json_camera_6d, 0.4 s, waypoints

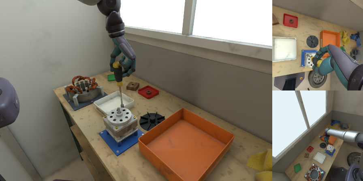R -71 -78 610, -41 83 38, 91 33 27, 31, tips 15 24 124, 24 67 125, 6 72 125, -10 43 56, -22 41 51. Base. Camera 1360, -5 -86 -51
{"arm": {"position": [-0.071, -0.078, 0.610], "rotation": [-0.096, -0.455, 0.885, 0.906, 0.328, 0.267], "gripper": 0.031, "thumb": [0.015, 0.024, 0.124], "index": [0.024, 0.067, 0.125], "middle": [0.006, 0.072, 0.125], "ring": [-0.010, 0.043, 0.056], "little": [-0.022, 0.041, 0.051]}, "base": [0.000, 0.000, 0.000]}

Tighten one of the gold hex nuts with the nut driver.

{"arm": {"position": [-0.071, -0.077, 0.608], "rotation": [0.867, -0.236, 0.438, 0.436, 0.786, -0.439], "gripper": 0.016, "thumb": [0.016, 0.038, 0.120], "index": [0.023, 0.060, 0.123], "middle": [0.006, 0.063, 0.122], "ring": [-0.010, 0.043, 0.056], "little": [-0.021, 0.040, 0.052]}, "base": [0.000, -0.001, 0.000]}
